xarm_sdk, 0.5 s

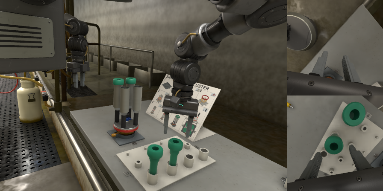R 440 -333 168, -1 0 -100, -36 93 0, 64. L 500 260 214, 0 0 -100, 99 11 0, 35. Base. Camera -111 -530 460, 81 51 -29, 55 -83 7
right.set_servo_cartesian([440.0, -332.6, 168.3, 179.9, -0.3, -158.7])
right.set_gripper_position(498)
left.set_servo_cartesian([499.8, 259.8, 214.2, -180.0, -0.1, 96.2])
left.set_gripper_position(271)
base.move(0.0, 0.0, 0.0)

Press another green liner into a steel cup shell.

right.set_servo_cartesian([437.0, -337.1, 159.6, 180.1, 0.1, -158.3])
left.set_servo_cartesian([499.7, 260.5, 214.0, -180.0, 0.0, 96.2])
base.move(-0.1, 0.0, 0.0)
